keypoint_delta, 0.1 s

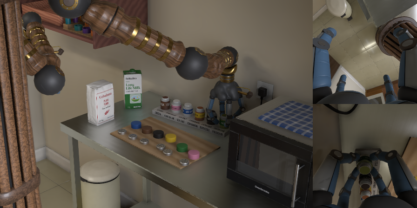R 290 937 1972, 1 100 0, -100 1 -9, 48, tips 0 -33 178, 33 0 178, 0 34 178, -33 0 178. L -513 825 2089, 0 100 0, 86 0 -52, 195, tips 0 110 179, 110 0 179, 0 -110 179, -110 0 179. Camera 988, 0 40 92, 100 0 0

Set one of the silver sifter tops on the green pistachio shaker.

R500498501505500500496500499t500500500i502500500m500501500r498500500 L500500500500500500500500499
